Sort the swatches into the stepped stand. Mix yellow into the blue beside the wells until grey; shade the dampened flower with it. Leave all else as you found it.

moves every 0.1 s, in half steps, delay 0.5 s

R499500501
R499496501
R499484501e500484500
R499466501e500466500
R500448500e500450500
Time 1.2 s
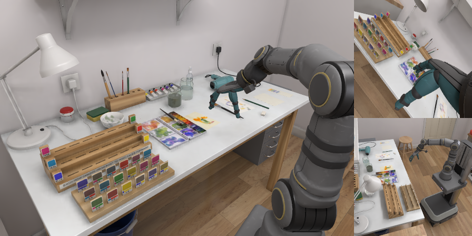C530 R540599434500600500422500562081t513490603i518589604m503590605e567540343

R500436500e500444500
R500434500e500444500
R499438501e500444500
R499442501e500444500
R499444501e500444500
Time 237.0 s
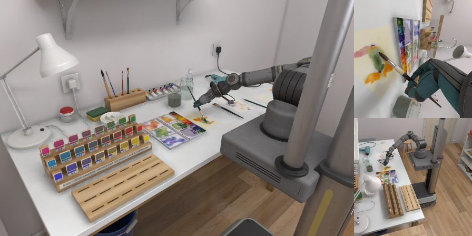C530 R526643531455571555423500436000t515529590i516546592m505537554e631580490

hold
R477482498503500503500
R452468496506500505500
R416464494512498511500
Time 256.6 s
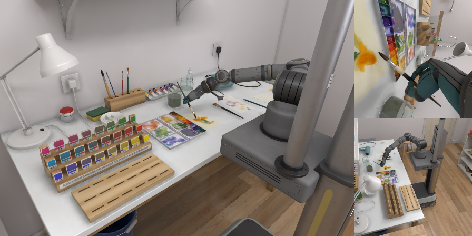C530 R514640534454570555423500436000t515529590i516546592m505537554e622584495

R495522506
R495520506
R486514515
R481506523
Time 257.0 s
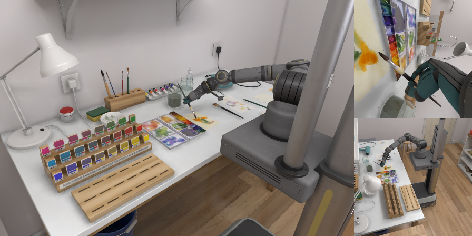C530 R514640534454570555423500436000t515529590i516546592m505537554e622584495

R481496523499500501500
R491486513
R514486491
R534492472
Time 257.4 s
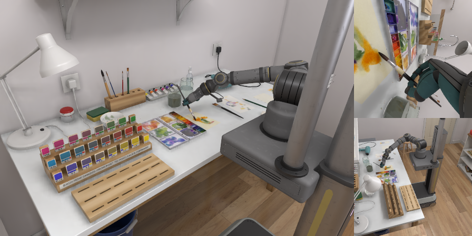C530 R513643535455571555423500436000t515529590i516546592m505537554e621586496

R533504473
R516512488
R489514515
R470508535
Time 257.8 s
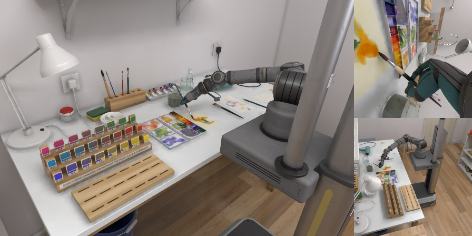C530 R511643538455571554423500436000t515529590i516546592m505537554e618588497

R470494535
R485486519
R519486485
R548494457
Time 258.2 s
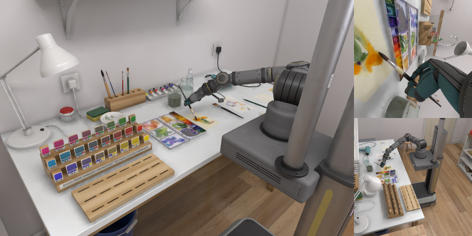C530 R515643535455571554423500436000t515529590i516546592m505537554e622586495

R545504457
R524512476
R496512504
R480508525e479522508
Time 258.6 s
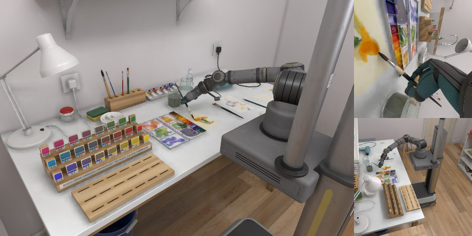C530 R511643539455571554423499436000t515529590i516546592m505537554e618588497

R470502535
R469500537
R477492528
R489484515
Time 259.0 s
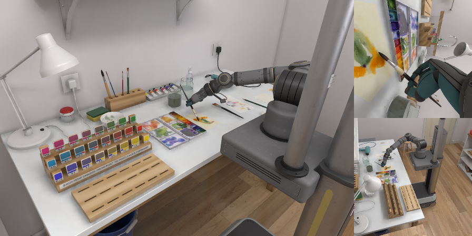C530 R517643534455571554423500436000t515529590i516546592m505537554e624585494

R512484490
R534488469
R549496453
R551504447
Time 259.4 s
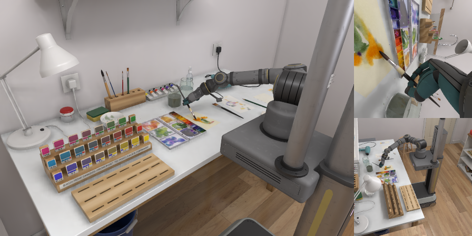C530 R513644539455571554423499436000t515529590i516546592m505537554e620589496

R537510463
R516516482
R491512513
R470508535
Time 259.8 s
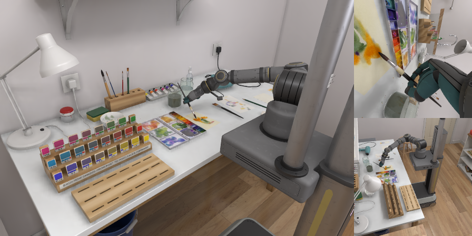C530 R515642537455571554423500436000t515529590i516546592m505537554e621587496

R458502549
R456498552
R466492540
R480486525
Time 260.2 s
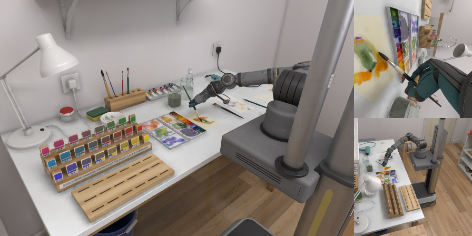C530 R521643532455571554423500436000t515529590i516546592m505537554e628585492

R492486512
hold
hold
R500498500
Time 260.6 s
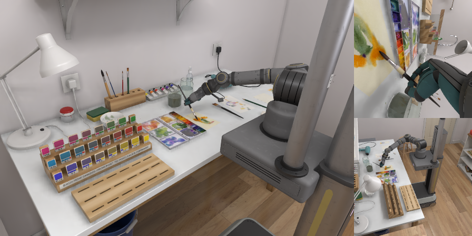C530 R514644539455571554423499436000t515529590i516546592m505537554e621588495

hold
hold
R522498476e528496487
R543496453501498499500e553488475
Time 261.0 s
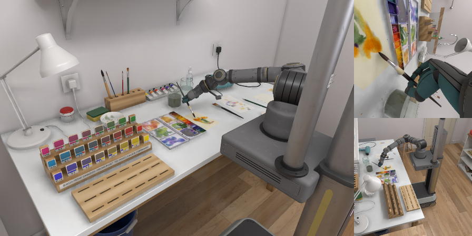C530 R513642541455571554423499436000t515529590i516546592m505537554e619588496

R562498435
R565504432
R546510453
R520516478
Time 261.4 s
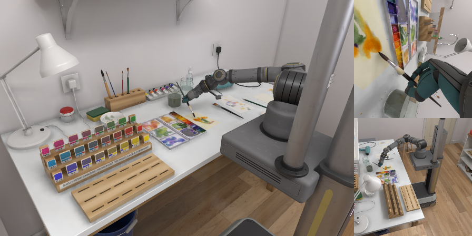C530 R513642541455571554423499436000t515529590i516546592m505537554e619588496

R493512507
R476508529
R466502540
R464502545
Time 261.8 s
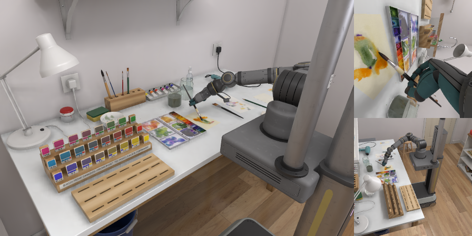C530 R522642531455571555423500436000t515529590i516546592m505537554e628585492

R462500547
R462498544
R472490534
R488484516
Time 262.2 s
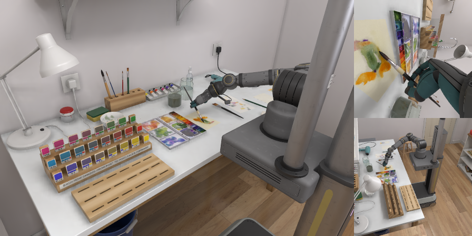C530 R522644532455571554423500436000t515529590i516546592m505537554e629586491

R516484485
R543488456
R562496435e572482460
R566504431
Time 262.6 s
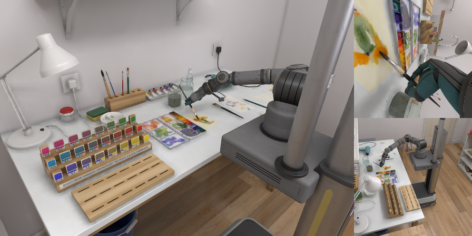C530 R515644540455571554424500435000t515529590i516546592m505537554e622589495

R547510448
R522516476
R493514507
R476508529
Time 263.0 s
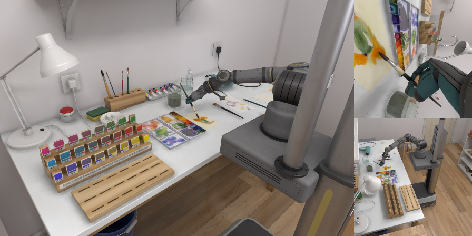C530 R518642537455571554423500436000t515529590i516546592m505537554e623587494

R465502541
R460500547
R458500549
R461498546
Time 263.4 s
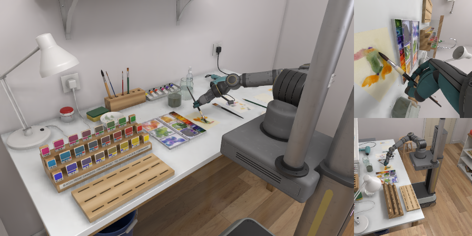C530 R526643529455571554423500436000t515529590i516546592m505537554e632585489

R472490534
R487486518
R514486491
R537494469
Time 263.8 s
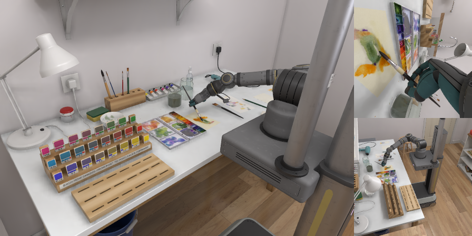C530 R520644536455571554424500436000t515529590i516546592m505537554e627588492

R537504469
R521512484
R497512506e494518500
R481508523
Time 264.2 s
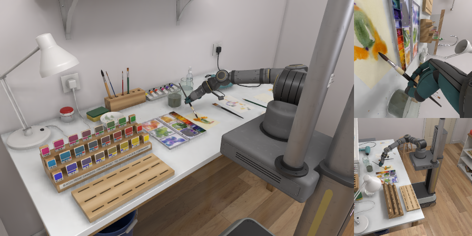C530 R516643541455571554424500436000t515529590i516546592m505537554e621589495

R474502531
R473500532
R480492525
R492486515
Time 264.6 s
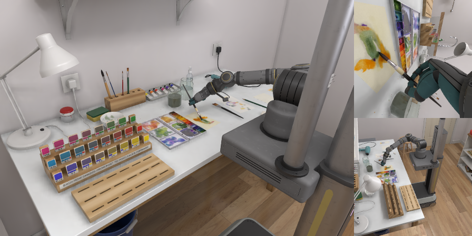C530 R521643537455571554423500436000t515529590i516546592m505537554e626588492

R528486502
R560494490
R560504490
R535512497
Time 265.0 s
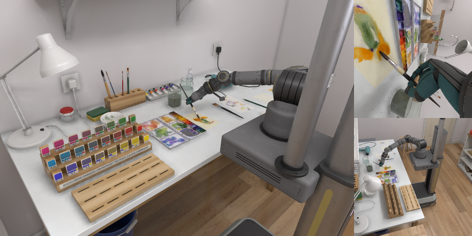C530 R517644541455571554424500436000t515529590i516546592m505537554e622590494

R502512513
R483506525
R478494524
R485486516
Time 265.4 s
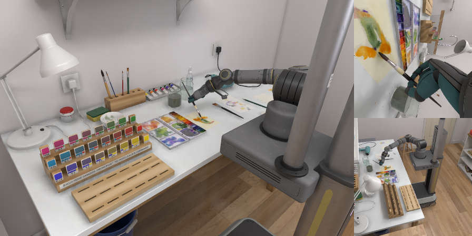C530 R522642542455571554423500436000t515529590i516546592m505537554e624590493

hold
R497492503
R499496501
hold
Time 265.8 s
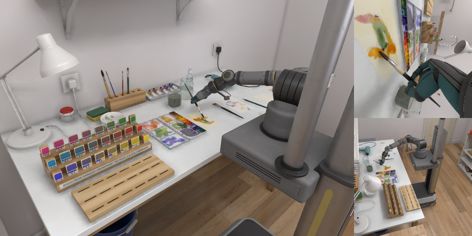C530 R523644544455571554424500436000t515529590i516546592m505537554e625591492

hold
hold
R518500486
R534502474
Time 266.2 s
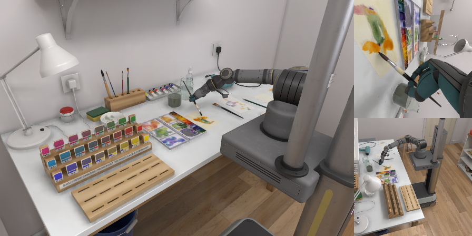C530 R522642545455571554423500436000t515529590i516546592m505537554e623591493

R533508476
R516514488
R495514509
R481506523
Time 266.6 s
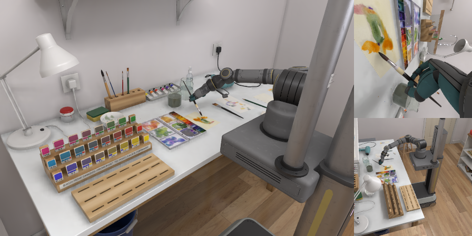C530 R522642545455571554423500436000t515529590i516546592m505537554e623591494

R480494525
R488486513e489504506
R511488494e514502491
R529494478e533500479
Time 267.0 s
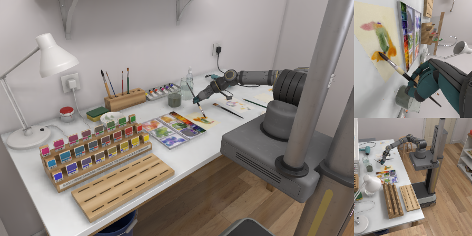C530 R526643542455571554423500436000t515529590i516546592m505537554e628590491

R529504478
R515512489
R493512510
R481506523
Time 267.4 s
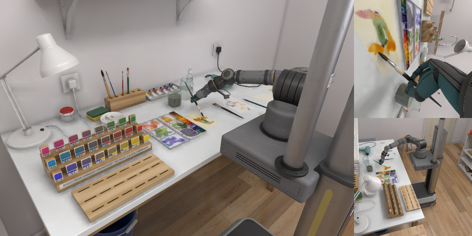C530 R523643545455571554424500436000t515529590i516546592m505537554e625591493

R481494523
R489486515
R510486495
R526494480
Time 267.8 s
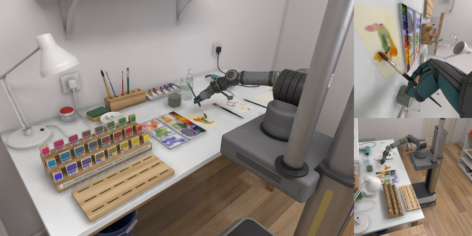C530 R527643542455571554423500436000t515529590i516546592m505537554e629592490

R526504480
R512512492
R493512510
R481506523
